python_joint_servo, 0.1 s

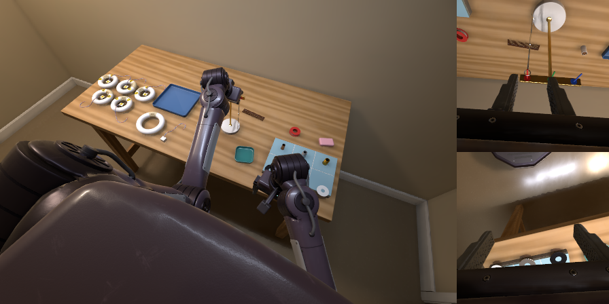R joints 5 -4 -42 100 0 -107 42, 372 49 225, 0 0 -100, 0 100 0, 110. L joints 19 -5 21 91 12 -73 -26, 628 370 283, 57 9 -82, -16 99 0, 40. Torso joints 945. Camera 114 41 843, 45 30 -84, 56 -83 0
right.servo_j([0.086, -0.076, -0.739, 1.750, 0.002, -1.864, 0.740])
right.gripper.move(0.110)
left.servo_j([0.340, -0.083, 0.372, 1.592, 0.204, -1.273, -0.446])
left.gripper.move(0.040)
torso.move(0.945)

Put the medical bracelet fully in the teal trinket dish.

right.servo_j([0.087, -0.077, -0.737, 1.748, 0.002, -1.864, 0.739])
left.servo_j([0.363, -0.080, 0.375, 1.534, 0.199, -1.239, -0.442])
